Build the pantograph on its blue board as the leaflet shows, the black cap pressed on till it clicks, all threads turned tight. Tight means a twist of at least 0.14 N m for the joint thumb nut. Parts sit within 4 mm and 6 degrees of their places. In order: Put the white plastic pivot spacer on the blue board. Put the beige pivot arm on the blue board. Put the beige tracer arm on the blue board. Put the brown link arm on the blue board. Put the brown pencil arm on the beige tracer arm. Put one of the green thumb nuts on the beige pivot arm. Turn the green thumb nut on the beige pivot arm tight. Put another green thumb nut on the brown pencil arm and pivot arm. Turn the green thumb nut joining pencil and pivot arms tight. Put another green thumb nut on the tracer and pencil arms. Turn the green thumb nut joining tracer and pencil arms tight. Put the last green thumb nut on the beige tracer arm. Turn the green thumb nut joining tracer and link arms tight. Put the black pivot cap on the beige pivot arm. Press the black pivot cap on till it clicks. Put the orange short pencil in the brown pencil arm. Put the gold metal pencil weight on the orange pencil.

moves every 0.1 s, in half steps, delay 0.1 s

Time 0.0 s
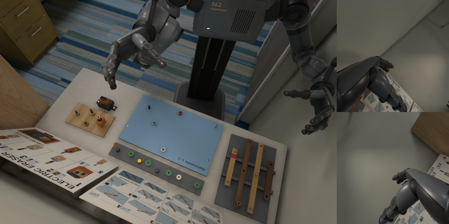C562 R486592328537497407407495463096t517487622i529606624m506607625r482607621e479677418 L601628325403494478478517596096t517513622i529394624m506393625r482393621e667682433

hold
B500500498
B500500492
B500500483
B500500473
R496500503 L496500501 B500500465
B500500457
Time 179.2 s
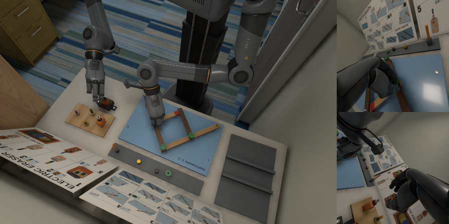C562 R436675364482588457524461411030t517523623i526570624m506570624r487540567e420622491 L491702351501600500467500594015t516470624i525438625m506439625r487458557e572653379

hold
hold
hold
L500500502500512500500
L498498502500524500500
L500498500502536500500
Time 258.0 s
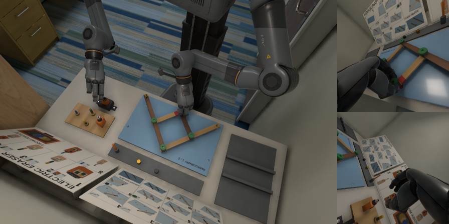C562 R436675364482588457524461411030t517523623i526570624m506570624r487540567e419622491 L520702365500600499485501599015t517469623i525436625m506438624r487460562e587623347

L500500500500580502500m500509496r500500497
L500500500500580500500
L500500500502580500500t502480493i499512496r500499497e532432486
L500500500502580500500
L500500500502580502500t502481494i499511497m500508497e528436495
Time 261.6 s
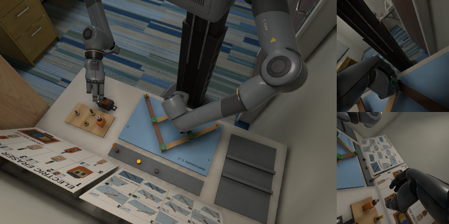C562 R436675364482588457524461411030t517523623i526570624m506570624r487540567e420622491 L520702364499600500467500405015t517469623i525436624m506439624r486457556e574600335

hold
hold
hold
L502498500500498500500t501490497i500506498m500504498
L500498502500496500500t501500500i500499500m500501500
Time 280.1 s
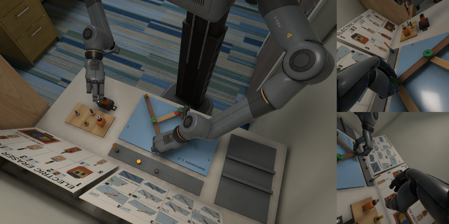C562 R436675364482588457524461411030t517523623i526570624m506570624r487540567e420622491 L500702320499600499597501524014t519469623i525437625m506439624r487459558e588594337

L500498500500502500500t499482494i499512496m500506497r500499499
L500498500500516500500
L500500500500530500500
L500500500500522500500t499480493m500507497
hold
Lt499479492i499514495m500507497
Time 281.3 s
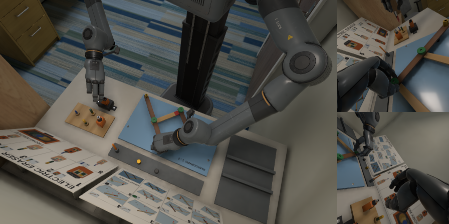C562 R436675364482588457524461411030t517523623i526570624m506570624r487540567e420622491 L501702320499600499600501504014t518469623i525437625m506440624r486457556e589596338

L498500502500506500500t498480492i499513495m500506497
Lt497481493
Li499513496m500505498
L500498502500500500500t498485495i499510497m500504498
L500498502500490500500t499495498i500503499m500502499
L498500502500480500500t500501500i500500499m500499500
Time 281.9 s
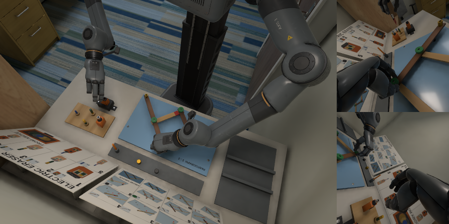C562 R436675364482588457524461411030t517523623i526570624m506570624r487540567e420622491 L501702320499600499600501500014t518469623i525436625m506440624r486457556e589597338

L498500502500480500500t500501500i500499500
L500498502500486500500t500501500i500498500m500498500
L500496500t500501500i500498500m500498500
L500494500t500504500i500496500m500494500r500501502
L502484500t500505500m500493500r500501505
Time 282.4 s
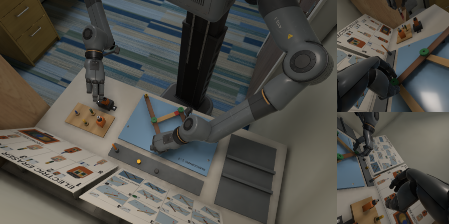C562 R436675364482588457524461411030t517523623i526570624m506570624r487540567e420622491 L500701320499600499599501514020t518472623i525434624m506437624r486457556e589595337

L501474496r500502506
L494472477500494500500t499501500i500499500r500502506
L490480455500486500500r500501505
L484490432500480500500
L482500418500476500500r500500502
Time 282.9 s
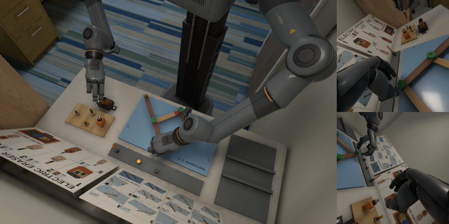C562 R436675364482588457524461411030t517523623i526570624m506570624r487540567e420622491 L499696316499600499598501518030t517477623i526431625m506430624r487460564e587590336

L483508422500478500500
L486516440500484500500r500500501
L492526467500490498500
L498528490
L500518500
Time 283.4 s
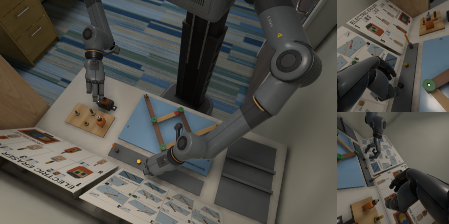C562 R436676364482588457524461411030t517523623i526570624m506570624r487540567e420622491 L495699299500600500594500534029t517476623i526431625m506430624r487460567e579594335

hold
L500500500
hold
L500502500
L496516499
L489534498500500502500
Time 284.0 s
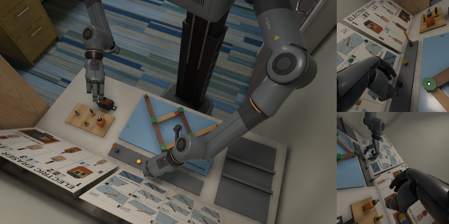C562 R436675364482588457524461411030t517523623i526570624m506570624r487540567e420622491 L495702298500600499594500535029t517476623i526431625m506430624r487460567e579596335

L492540499
L498536498
L500522500
hold
hold
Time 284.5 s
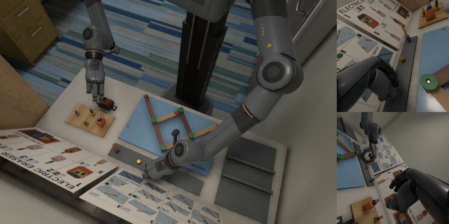C562 R436676364482588457524461411030t517523623i526570624m506570624r487540567e420622491 L494710298499600500594501535029t517476623i526431625m506430624r487460567e577605337

Lt500497500i500502500m500501500
Lt501489498i500506499m500505499r500500498
Lt500497500i500504500m500504500r500499500
Lt500498501i500504500m500503501r500500501
Li500503500m500503501r500500501
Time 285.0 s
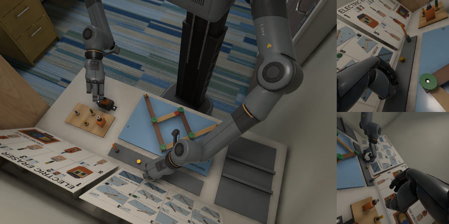C562 R436676364482588457524461411030t517523623i526570624m506570624r487540567e420622491 L494710298499600500594501535019t517470622i525435624m506434623r487460566e577605337

Lt500498500i500504500m500504500
Lt500496500i500504500m500505500
Lt500495500i500504500m500505500
Li500504500m500505500
Lt500498500i500501500m500501500
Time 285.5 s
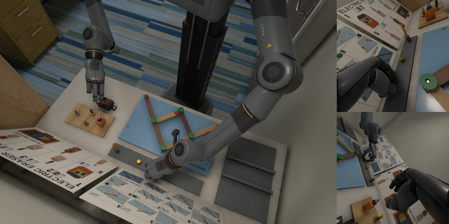C562 R436675364482588457524461411030t517523623i526570624m506570624r487540567e420622491 L494710298499600500594501535012t517468624i525440625m506440625r487460567e577605337

Lt501490497i500504499m500504498r500500498
Lt502481493i499508497m500508496r500500497
Lt502477491i499511496m500510495r500500497
Lr500500497
L500496500t501482493m500511495r500500497
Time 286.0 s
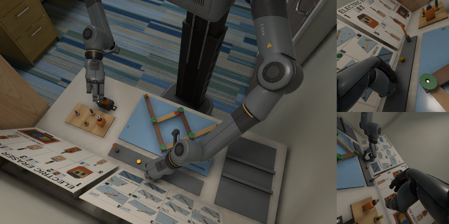C562 R436675364482588457524461411030t517523623i526570624m506570624r487540567e420622491 L494710298499600500594501535008t517465623i525441625m506440625r487460564e577605337

L500476500t501486496i499509497m500509496r500500497
L504452501r500500497
L526442520500492500500t501485495m500510496r500500497
L551444540500482500500t501484494m500509496
L574462554500474500500r500499498e560428506
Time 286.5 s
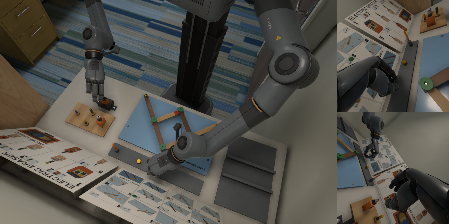C562 R435676364482588457524461411030t517523623i526570624m506570624r487540567e420622491 L497700301499600499592501539008t517466623i525442624m506441625r487460559e580596336

L586482562500470500500t502481493i499509496m500510495e557446511
L589496568502468500500t502479492i499510496m500511495r500499499e562462518
L589502568502468498500t502478492i499511496m500512495r500499499
L589504568502468498500r500499499
L589502570502470500500r500499499
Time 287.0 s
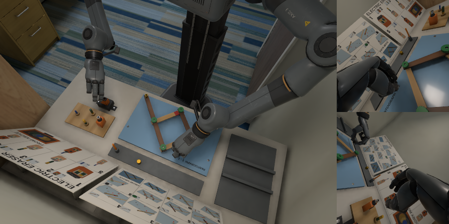C562 R436675364482588457524461411030t517523623i526570624m506570624r487540567e420622491 L521696318500600499577501563008t517465623i524442624m506440625r487458557e597583340

L591502570500470500500
L591502568500468500500
L589502568500468500500e558498545
L586502566502470498500e552494544
L579502559502472498500
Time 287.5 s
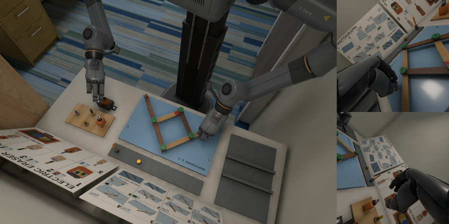C562 R436676364482588457524461411030t517523623i526570624m506570624r487540567e420622491 L545697336499600499555501583008t517465623i524442624m506440625r486457556e615581350

L568502551500476500500
L551510540500482500500
L533514525500488500500t502482494i499509497m500511495
L516510511t502484495i499508497m500510495
Lt502486495i499507497
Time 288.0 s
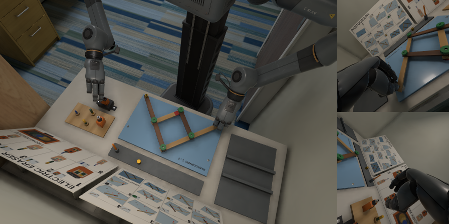C562 R436675364482588457524461411030t517523623i526570624m506570624r487540567e419622491 L560699347500600499540502592008t517466623i525442624m506440625r486457556e622580357

L500502500502500498500
Lm500509496
hold
hold
L498502502
L496506503
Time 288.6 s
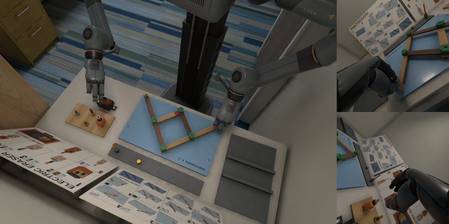C562 R436675364482588457524461411030t517523623i526570624m506570624r487540567e419623491 L560699347501600499540500592008t517466623i525442624m506441624r486457556e622580357

L498508500
L500510500
L500510500
L500510500
L500510500
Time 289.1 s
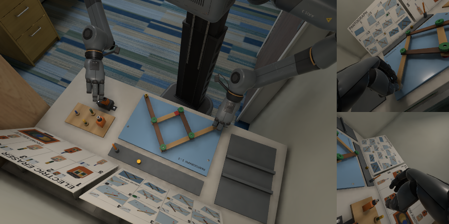C562 R436675364482588457524461411030t517523623i526570624m506570624r487540567e419623491 L559701347501600499540501592008t517466623i525442624m506441624r486457556e621582356

L500510500
L500510500
L500508502
L500506502
hold
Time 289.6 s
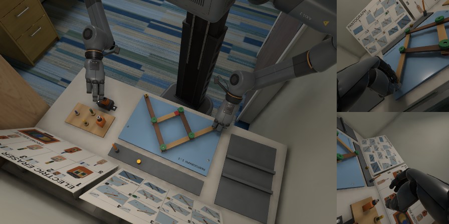C562 R436675364482588457524461411030t517523623i526570624m506570624r487540567e419623491 L559704347500600499540501592008t517466623i525442624m506441624r486457556e620584355

L500502500t501483494i499508497m500510495
L500500500t501480493i499509497m500511495
hold
hold
hold
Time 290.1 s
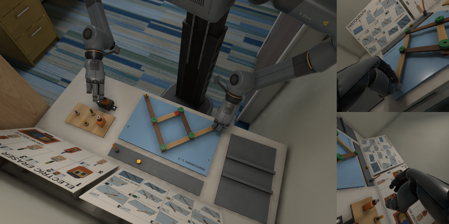C562 R436675364482588457524461411030t517523623i526570624m506570624r487540567e419623491 L559704347500600499540501592008t517466623i524442624m506441624r486457556e620584355

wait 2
L500500500500498500500t501490497i500504499m500506498
Lt500500499i500501500m500501500
Lt500501500i500499500m500499500
L500500500500502500500t500501500i500499500m500498500
L500498502t500501500i500498500m500498500e509498507
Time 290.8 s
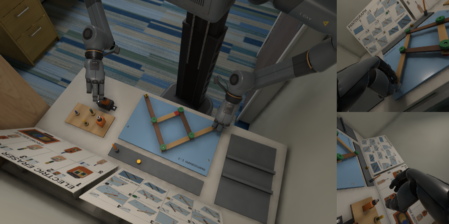C562 R436675364482588457524461411030t517523623i526570624m506570624r487540567e419623491 L559704347500600499539501592011t517468623i525441624m506440625r486457556e620585355

L500494500t500502500i500497500m500497500e510500510
L499480496t500506500i501492500m500493500r500501504
L499468492t500505500m500494500r500501505
L495474481r500501505
L491490471r500501505
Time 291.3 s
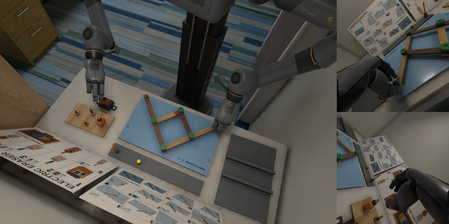C562 R436675364482588457524461411030t517523623i526570624m506570624r487540567e419623491 L559700347501600499540501592023t517473623i525434624m506433625r487458560e622582357

L492498477r500501505
Lr500501504
hold
hold
hold
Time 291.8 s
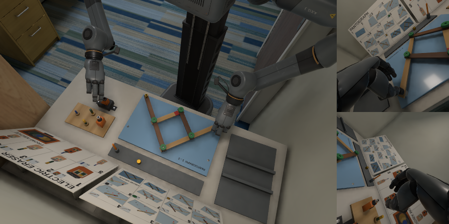C562 R436676364482588457524461411030t517523623i526570624m506570624r487540567e419623491 L558698342501600499540500592026t517474623i525432624m506432625r487460566e622580357

hold
L500502500
L500504498
L499508496500500502500
L500510498
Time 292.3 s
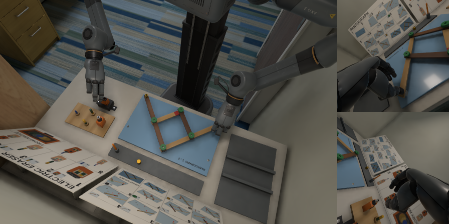C562 R436675364482588457524461411030t517523623i526570624m506570624r487540567e419623491 L558699342501600499540501592026t517474623i525432624m506432625r487460566e622581357

L500510500
L500512502
L502516500
L502520500t501500501
L500502498500500500500
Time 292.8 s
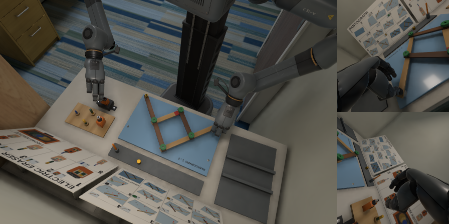C562 R436675365482588457524461411030t517523623i526570624m506570624r487540567e419623491 L557700342499600500540501592026t516474623i525432624m506432625r487460566e621582356

L504502497
Lt502502501
L502504500
hold
hold
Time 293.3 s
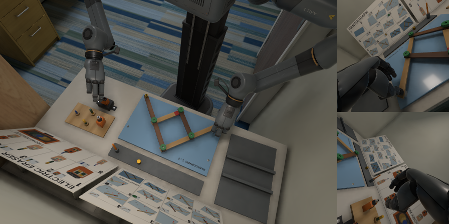C562 R436675364482588457524461411030t517523623i526570624m506570624r487540567e419623491 L558700342500600500540500592026t517475624i525432624m506432625r487460566e622581357

hold
Rt499498501i500503501m500498500
Rt499489502i501513503m500487492
Rt500477501i502524501m500477475 Lt500500499
Rt501470498i503527498m500480462
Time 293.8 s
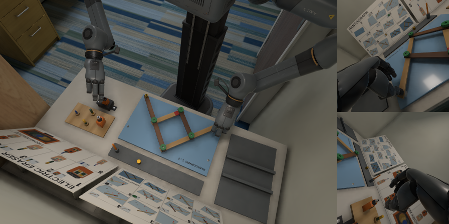C562 R436675364482588457524461411037t516516625i526579627m506561619r487540567e419623491 L558700342500600500540500592026t517475624i525432624m506432625r487460566e622581357

Rt501475497i502521497m500488466
Ri501512498 Lt500499500
Rm500498492
Rm500500495
Rt500501500i500498500m500500496 L502502500t500501500i500498500m500498499
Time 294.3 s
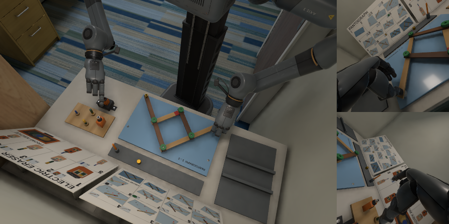C562 R436675364482588457524461411070t517488622i529604624m506543578r487540567e419623491 L558700342499600500540500592026t517475623i525432624m506432625r487460566e622582357

R506496489500496502500t500506502i500494501 L502486500
R515492471501492506500t500511501i499489500 L502464500m500499500
R529494446500486512500t499515501i499491499 L504434477498500498500t500501500
R544500423501480516500t500512500 L512410449496500499500
R552506410501476518500t500511500i500494499 L519412436487502498500
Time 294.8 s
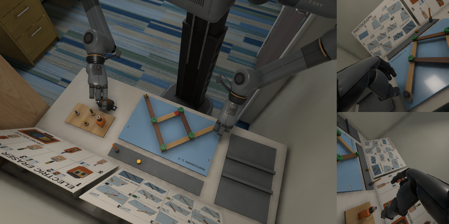C562 R440675356480587455533463413049t517501624i527590625m506544575r487540567e418622484 L559690339500600499540501592029t517476623i526430624m506430624r487460566e624575361

R554510403499474520500t500512500i499489500 L530434438479506497500
R554516403499474520500t500512500i499488500 L538460437471508497500
R549524406501476518500t500510500i499488500 L543482430469508495500
R534540425500482512500t500508500i499488500 L543492420469508495500
R515556447499490506500t500507500i499489500 L543494409469508497500
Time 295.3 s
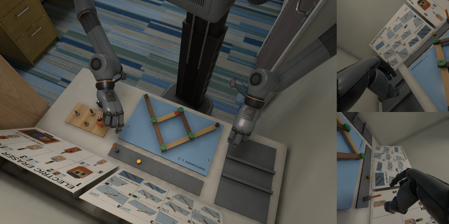C562 R453679330475583451558472424025t517518624i526575625m506544575r487540567e419623455 L568676320503597476546520587029t517476623i526430624m506430624r487460566e628564371

R501558469t500507500i500495500 L540494412471508497500
R495546485500498500500t500500499i500497500 L533496423475506496500
R495528497t501512497i499486496m500500498r500500498 L527502443479504497500
R498510500t500502500i500498500m500500499r500500499 L518508462486502498500
Rt499502501 L509508482
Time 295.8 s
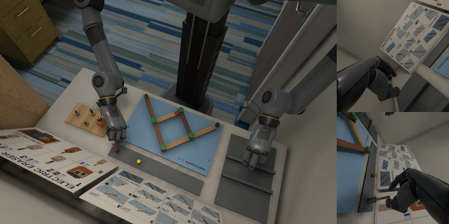C562 R454691324475583450561473426007t517528622i525559623m506544574r487540566e426629446 L577676299503589454551538577029t517476623i526430624m506430624r487460566e627567367

R500500500t500506499i500496499 L503504493
Rt500500501i500502500m500500501r500500501
hold
hold
R497508494t500499500i500502501
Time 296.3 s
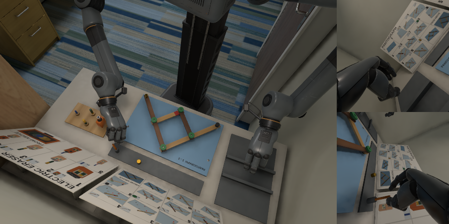C562 R453691324475583450561473426009t517528624i525564624m506544575r487540567e427629446 L578676297504588453551539577029t517476623i526430624m506430624r487460566e626569365

R492520487
R489526484
R489528484
R494518489
R497506496
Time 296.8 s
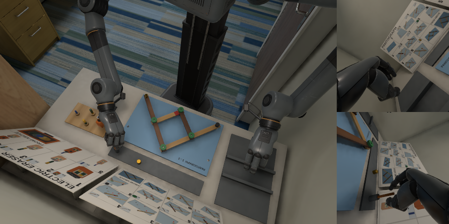C562 R451696320475583450561473426010t517528624i525565625m506544575r487540567e430632443 L578677297504588453551539577029t517476623i526430624m506430624r487460566e626569365

R498500500
hold
Rt500502500i500498500
Rt500506500i500494500
hold
Rt500505500i500494500
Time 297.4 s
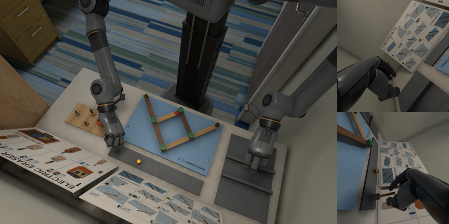C562 R451696320475583450561473426007t517530624i525563625m506544575r487540567e431632443 L578676297504588453551539577029t517476623i526430624m506430624r487460566e626569365

R500500500t500505500i500494500
Rt500505500i500494500
Rt500505500i500493500
Rt500502499i500496498
Rt501506498i500493497m500500498r500500499
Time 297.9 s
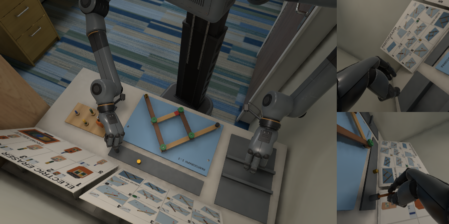C562 R451696320475583450561473426000t517536624i524555626m506544575r487540567e431632443 L578676297504588453551539577029t517476623i526430624m506430624r487460566e626569365

Rt502510496i499490495m500500497r500500497
Rt502512496i499490496m500500497
Ri499490496m500500497r500500497
Rm500500497r500500497
Ri499489496m500500497r500500497
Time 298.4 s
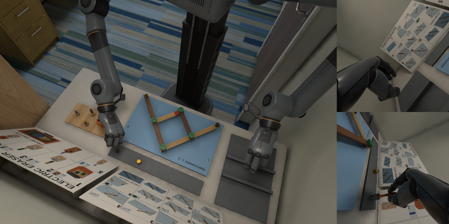C562 R451696320475583450561473426000t516537623i524554625m506544571r487540564e431632443 L578677297504588453551539577029t517476623i526430624m506430624r487460566e626569365

hold
Rm500500497r500500497
R500492500
R500480500m500500497r500501497
R500466500
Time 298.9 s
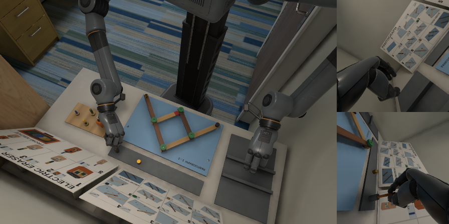C562 R451695320475583450561473426000t516537623i524554625m506544567r487540559e431632443 L578677297504588453551539577029t517476623i526430624m506430624r487460566e626569365

R500456502t503511497m500501498
R500454502m500501498r500501499
R500458500500498502500
R507462515500496502500
R516460534500492500500
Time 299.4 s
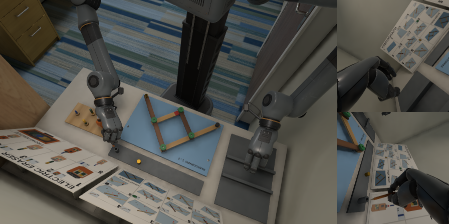C562 R451684320475583449562474426000t516537623i524554625m506545564r487542557e425624443 L578677297504588453551539577029t517476623i526430624m506430624r487460566e626569365

R527470564500484500500
R538484591500478500500 L500498502
R542496604500474500500
R545500606500472500500
R546502604500472498500
